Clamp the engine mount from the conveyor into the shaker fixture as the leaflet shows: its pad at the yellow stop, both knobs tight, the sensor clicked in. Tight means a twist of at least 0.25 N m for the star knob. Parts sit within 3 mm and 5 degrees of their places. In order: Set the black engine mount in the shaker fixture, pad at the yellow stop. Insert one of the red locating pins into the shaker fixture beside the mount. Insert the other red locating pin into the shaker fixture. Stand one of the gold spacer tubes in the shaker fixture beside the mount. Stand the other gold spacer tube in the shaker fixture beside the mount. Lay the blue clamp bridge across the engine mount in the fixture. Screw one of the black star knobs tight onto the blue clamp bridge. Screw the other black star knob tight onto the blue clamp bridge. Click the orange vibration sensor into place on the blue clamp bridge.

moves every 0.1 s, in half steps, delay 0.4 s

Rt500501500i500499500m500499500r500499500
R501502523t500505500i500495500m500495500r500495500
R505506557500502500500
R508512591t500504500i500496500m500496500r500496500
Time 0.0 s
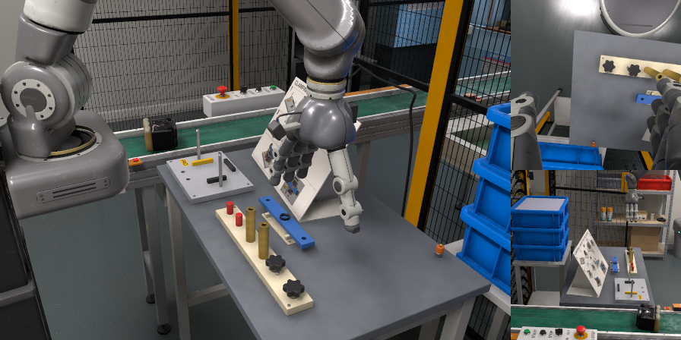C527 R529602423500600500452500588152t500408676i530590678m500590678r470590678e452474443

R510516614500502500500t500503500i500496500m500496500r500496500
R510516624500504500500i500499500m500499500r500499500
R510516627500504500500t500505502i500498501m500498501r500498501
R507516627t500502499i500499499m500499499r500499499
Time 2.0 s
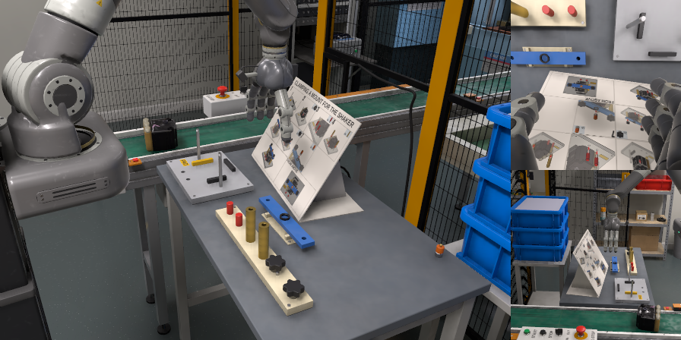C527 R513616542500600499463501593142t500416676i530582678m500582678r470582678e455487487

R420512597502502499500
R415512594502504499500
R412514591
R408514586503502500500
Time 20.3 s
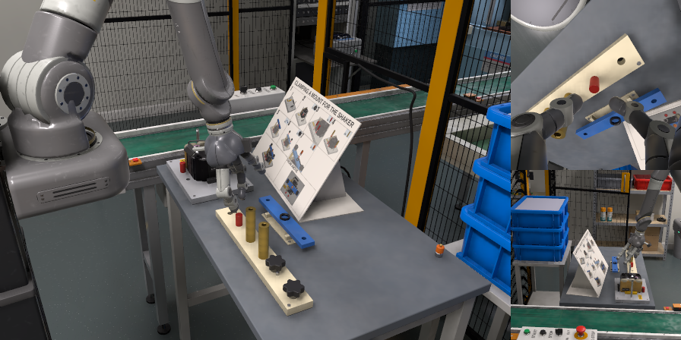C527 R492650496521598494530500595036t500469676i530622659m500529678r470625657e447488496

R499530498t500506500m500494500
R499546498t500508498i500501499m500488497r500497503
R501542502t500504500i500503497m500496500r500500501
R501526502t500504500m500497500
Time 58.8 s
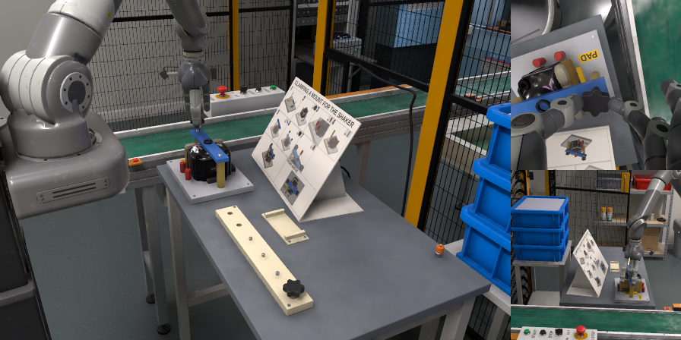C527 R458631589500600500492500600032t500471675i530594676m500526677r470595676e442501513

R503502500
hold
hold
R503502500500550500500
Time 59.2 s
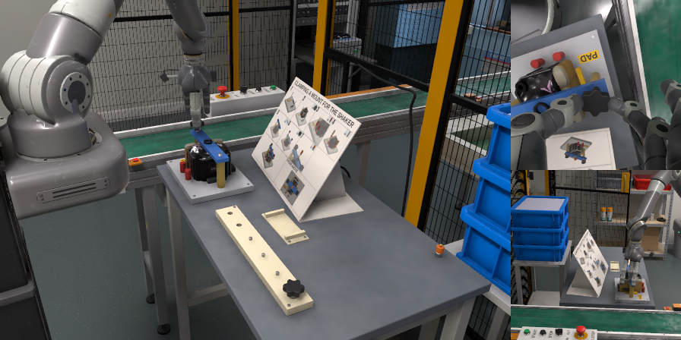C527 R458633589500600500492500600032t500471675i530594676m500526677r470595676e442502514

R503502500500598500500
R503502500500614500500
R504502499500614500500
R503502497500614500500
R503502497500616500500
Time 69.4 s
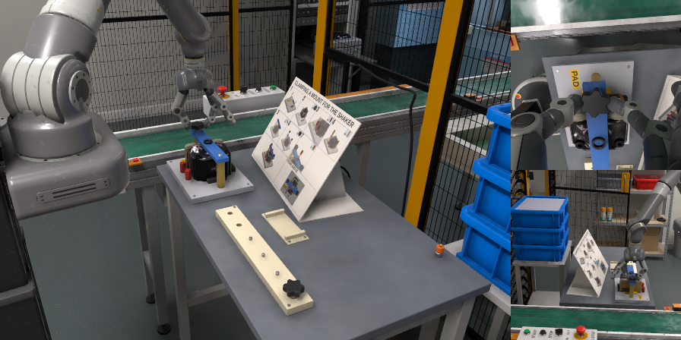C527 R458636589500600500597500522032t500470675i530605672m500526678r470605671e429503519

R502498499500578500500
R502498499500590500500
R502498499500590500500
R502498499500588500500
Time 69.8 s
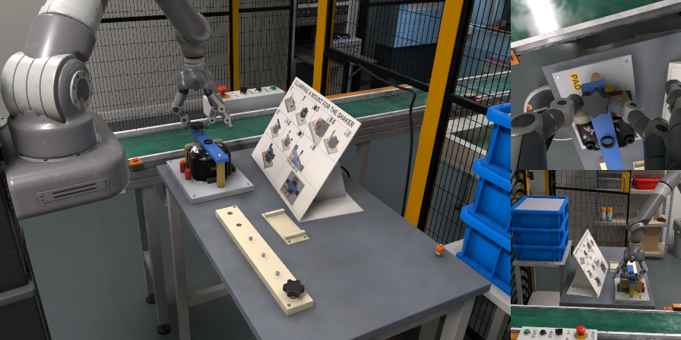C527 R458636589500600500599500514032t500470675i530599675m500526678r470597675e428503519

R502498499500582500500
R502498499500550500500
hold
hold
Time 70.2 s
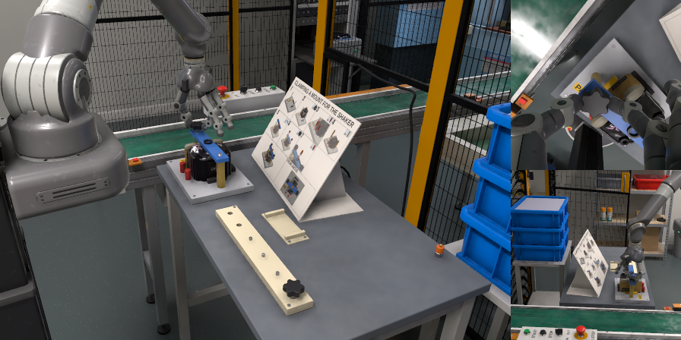C527 R458636588500600500587500452032t500470675i530599675m500526678r470595676e421504521

R502498499500538500500
R502498499500578500500
R502498499500590500500
R502498499500590500500
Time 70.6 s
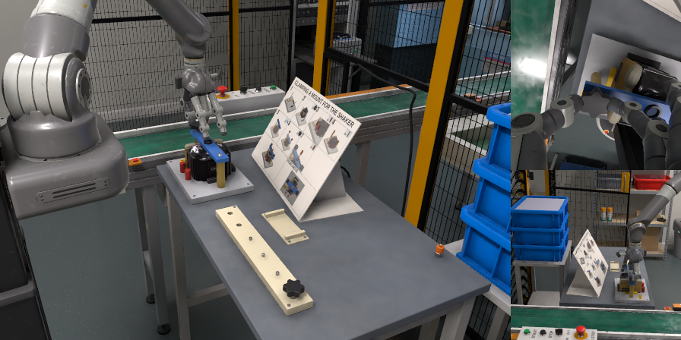C527 R458636588499600500562500421032t500470675i530599675m500526678r470595676e417506523

R502498499499588498500
R502498499499582498500
R502498499502550499500
R502498499502516499500
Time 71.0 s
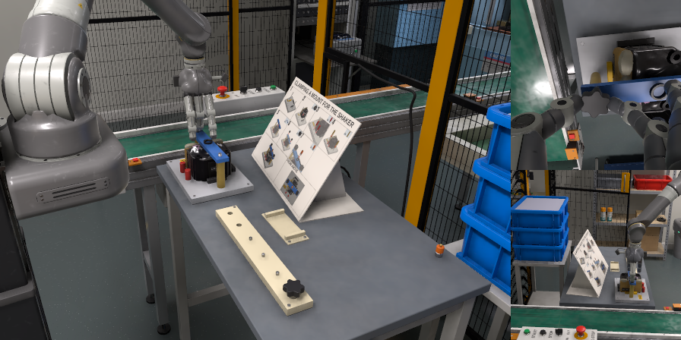C527 R458636588499600500519500402032t500470675i530599675m500526678r470595676e412508524

R502498499500502500500
hold
Rt500518494m500473490
Rt500506498m500490497
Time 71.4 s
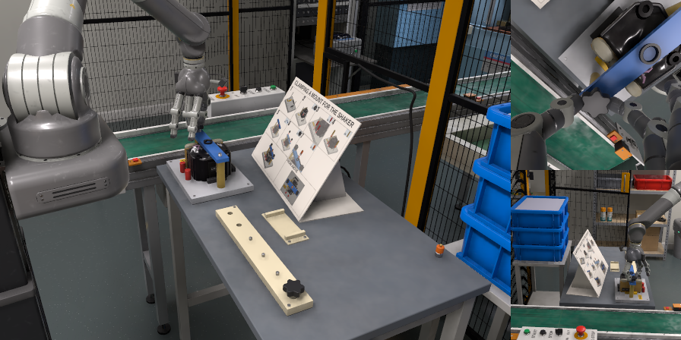C527 R458636588500600500464500407032t500470675i530599675m500526678r470595676e405511526

Rt500499500m500501500
Rt500498500m500502500
Rt500497500m500503500
Rt500496500m500503500
Rt500494500i500512492m500507500r500514493
Rt500496500i500519488m500505500r500520489
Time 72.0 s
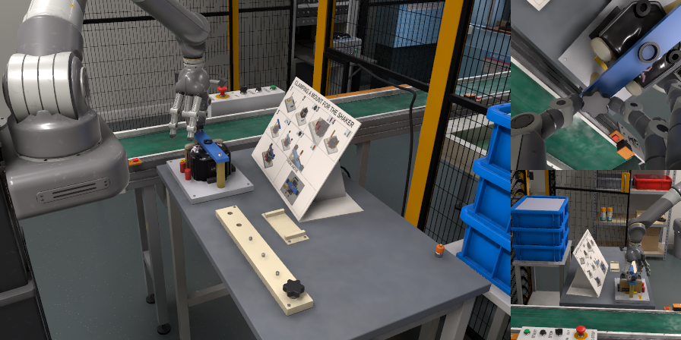C527 R458636588500600500463500407036t500469676i530599675m500528678r470595676e405511526

Ri500519487r500519488
Ri500513490m500501500r500515489
R500500500500492500500r500511492
R500500500500454500500i500505496r500507494
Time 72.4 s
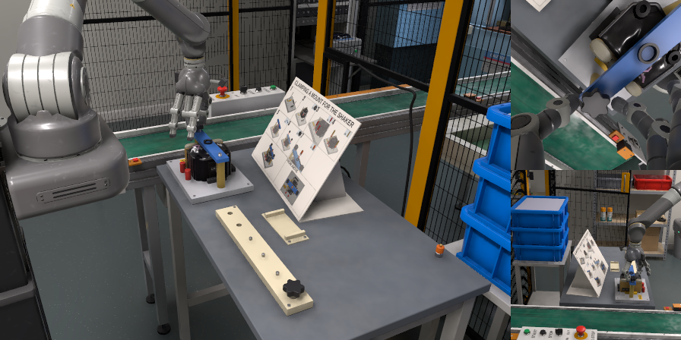C527 R458636588500600500463500407046t500464676i530605671m500533678r470603672e405511526

R502500499500412500500r500504497
R502498499500396500500i500505496
R502498499500394500500i500504496
R500498500500394500500
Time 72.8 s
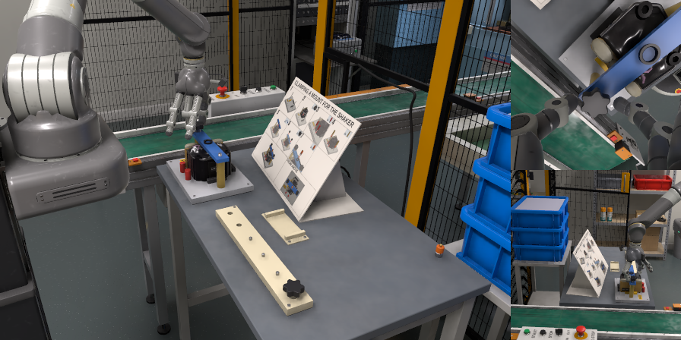C527 R458636588500600500470500405049t500463676i530618663m500535678r470622659e405511526

R500500500500394500500
R501498502501394502500
R500500500500394500500
R500500500500394500500
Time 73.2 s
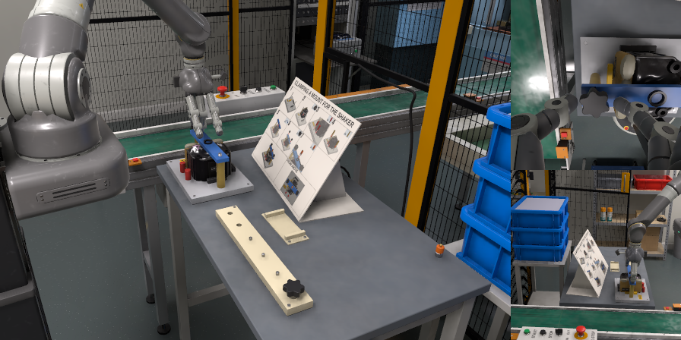C527 R458636588500600500548500412049t500463676i530623658m500535678r470625657e413507524

R500498500498394501500
R501498502498394501500
R500500500500394500500
R500500500501394502500
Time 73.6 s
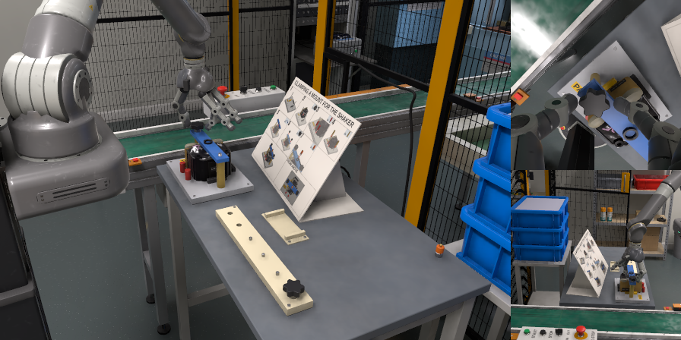C527 R458636588501600500597499477049t500463676i530624657m500535678r470625657e423504521

R500500500500394500500
R500500500500394500500
R499500498498394501500
R500500500498394501500
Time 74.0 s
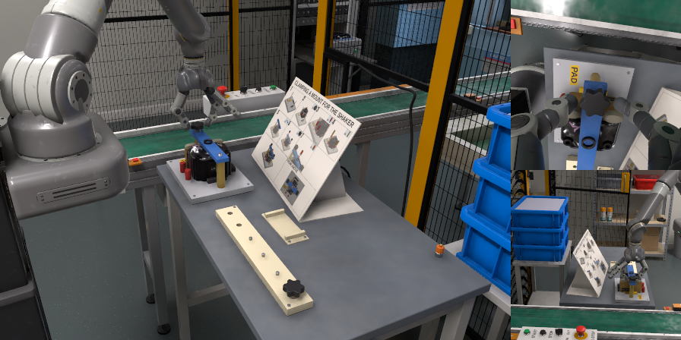C527 R458636589500600500582500557049t500463676i530624657m500535678r470625657e431502518

R500500500500394500500
R499500498500394500500e527502492
R499500498500402500500
R500500500500440500500
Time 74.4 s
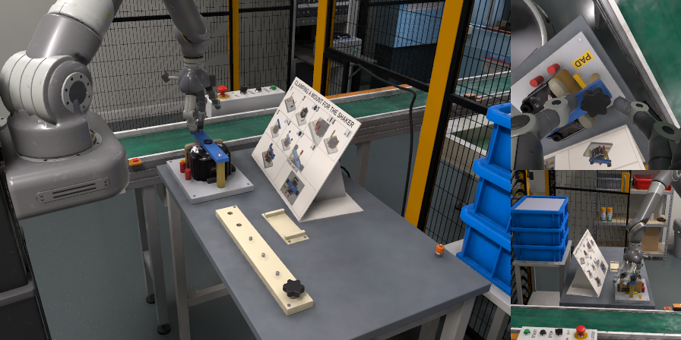C527 R458636589500600500512500599049t500463676i530624657m500535678r470625657e440503515

hold
hold
hold
Rt500504500m500496500
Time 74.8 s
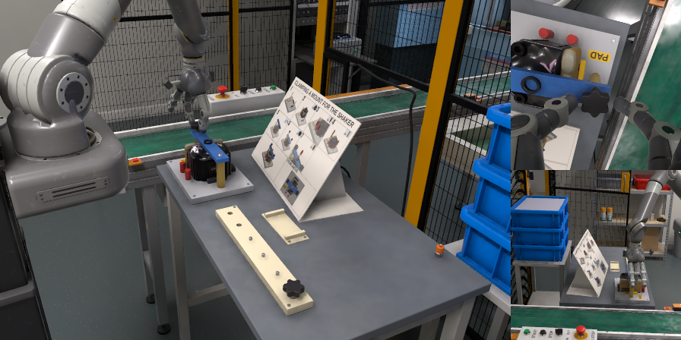C527 R458636589500600500440500580049t500463676i530624657m500535678r470625657e447503513

Rt500512500m500489500
Rt500505499i500499502m500491498r500499501
Rt500502500i500501500m500498500r500500499
Rt500504499i500499501m500493498r500499500
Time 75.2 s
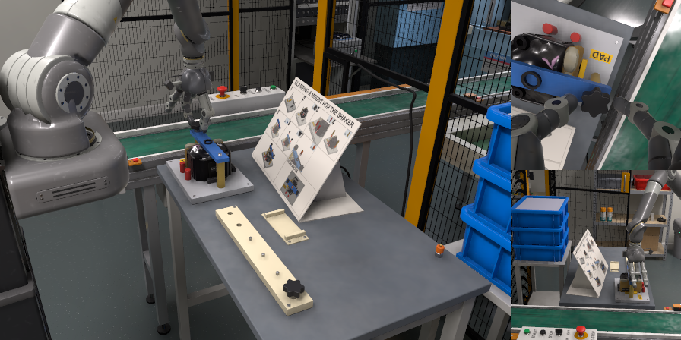C527 R458636589500600500438500579049t500463676i530624657m500535678r470625657e448504513

Rt500514496i500497503m500480494r500497503
Rt500523493i500493506m500467487r500496503
Rt500524491i500493506m500465485r500494505
R499498498500506500500t500524491i500492506r500492506
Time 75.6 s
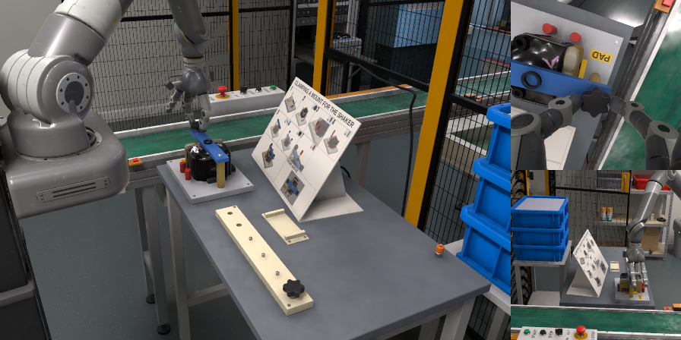C527 R458636589500600500438500579037t500468676i530624657m500529678r470623659e448504513

R500498500500538500500i500492506r500492506
R500498500500572500500i500492506r500494504
R500498500500586500500i500492505r500494504
R500498500500590500500i500493504r500495503
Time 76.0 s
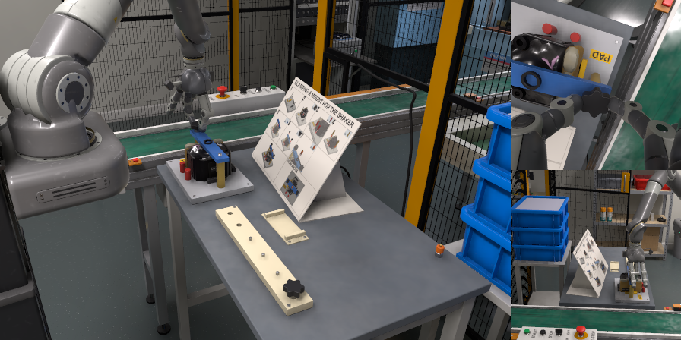C527 R458636589500600500439500579032t500470675i530618663m500526677r470616664e448504513

R500498500500590500500i500495503r500495503
R500498500500582500500i500494503
R500498500500552500500i500494503r500496502
hold
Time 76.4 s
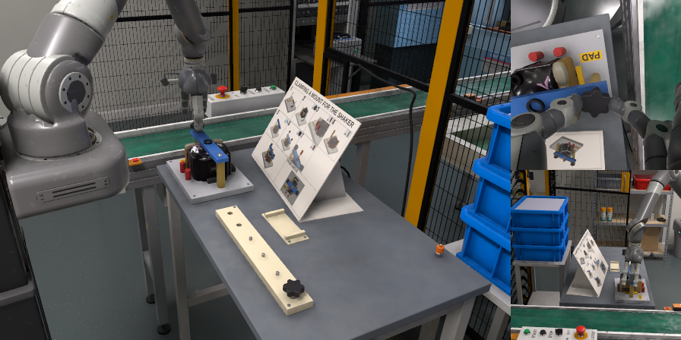C527 R458636589500600500489500599032t500470675i530607670m500526677r470608670e444503515

Ri500495502r500497501
Ri500495502r500497501
Rt500518494i500497501m500473490
R500498500500506500500t500506498i500502499m500491497r500501500
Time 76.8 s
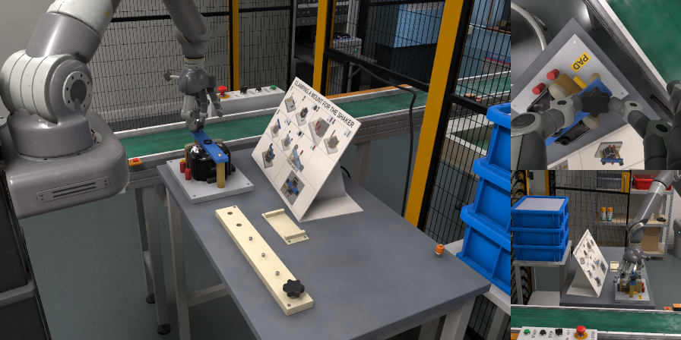C527 R458636589500600500536500593032t500470675i530600674m500526677r470603673e439502516

R500498500500508500500t500499500i500504499m500501500
R500498500500508500500t500498500i500503499m500502500
R500494497500506500500t500497500m500503500
R507472481500500500500t500496500m500503500
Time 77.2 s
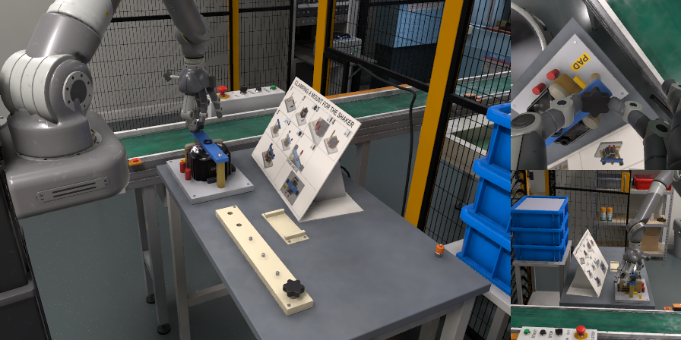C527 R458636589500600500536500593033t500470675i530596676m500526678r470599674e439502516

R516452457500492500500t500492500i500512493m500510500r500511493
R529466418500490500500i500516490m500509500r500517488
R540492388500492500500i500516489m500506500r500518487
R542504378498494501500i500514490m500501500r500513490
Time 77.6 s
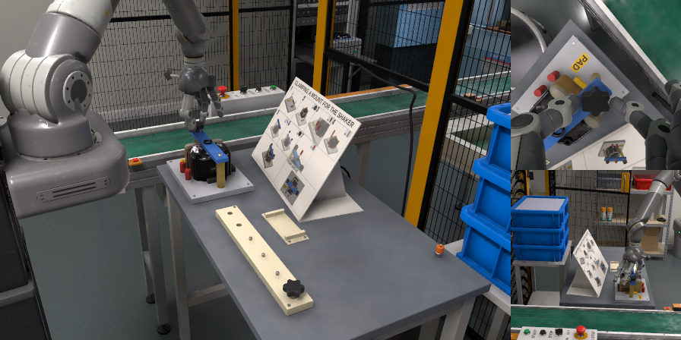C527 R458634588500600500539500592040t500467675i530599674m500530678r470601674e438502516

R542504378498496501500i500510492r500508494
R542504378497496500500i500506495
R543504377497494500500i500503497
R543506377498494501500r500500499
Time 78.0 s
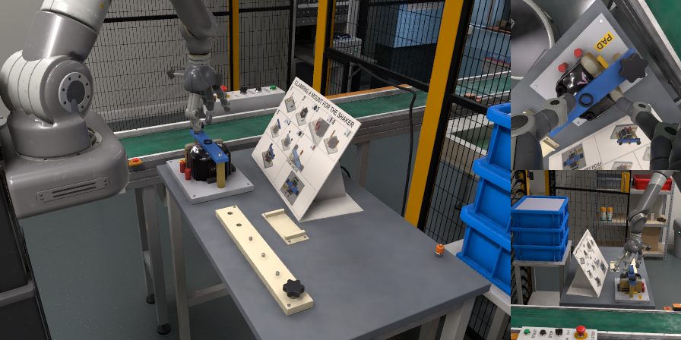C527 R466629569500600501533499594055t500460675i530615664m500539678r470618662e440491504

R545506378498494501500
R545508378497494500500r500502498
R545510381499494498500
R546512383499494498500
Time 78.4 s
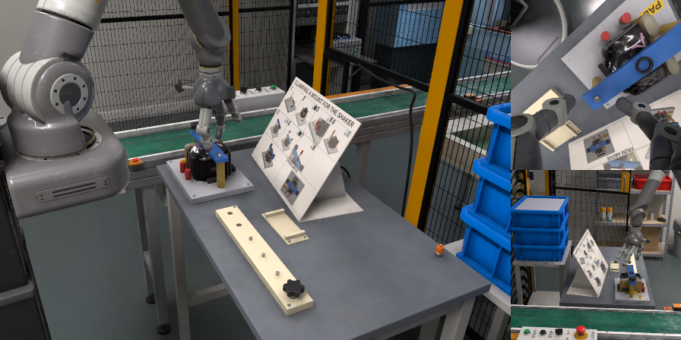C527 R476630541500600501529499596055t500460675i530624658m500538678r470624657e445483490

R547512381498496501500
R550514381498496501500
R550516381499494498500
R552518383499494498500
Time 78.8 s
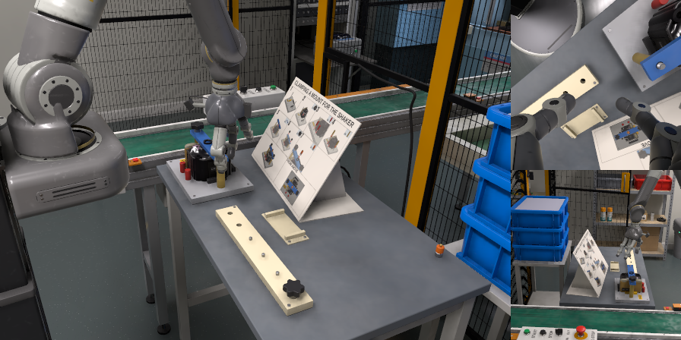C527 R486632514500600501524499597055t500460675i530624657m500538678r470622659e450479477

R549518383497494500500
R550518381497496500500
R552518383499496498500
R552518383500494500500
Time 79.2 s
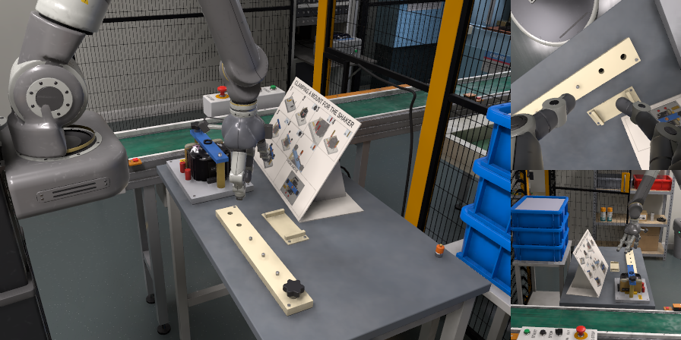C527 R497635488500600501520499598055t500460675i530624657m500538678r470623659e457479465

R552516383500494500500e529520440
R550522384499494498500e532526443
R545528391499496498500
R535540419499498498500
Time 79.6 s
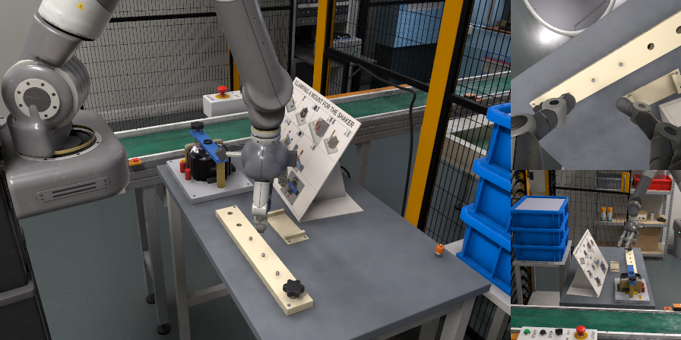C527 R509640462500600500516500599055t500460675i530624657m500538678r470623659e465482451

R522548449
R510532478
hold
hold
